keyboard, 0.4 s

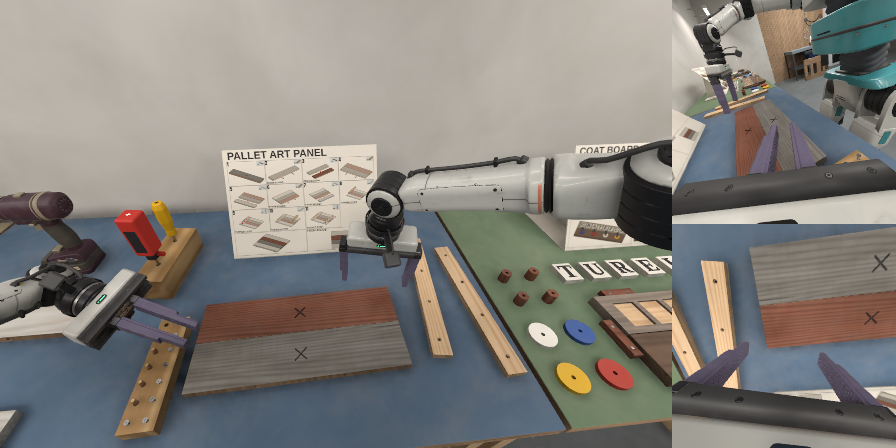R 91 499 401, 2 99 14, -99 0 13, 128. L -272 466 246, 94 28 -20, -24 9 -97, 22. Base. Head 0 40. Camera 575, 0 64 77, 100 0 0

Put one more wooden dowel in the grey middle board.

L> a12 r3 s2 k6 q5 l7
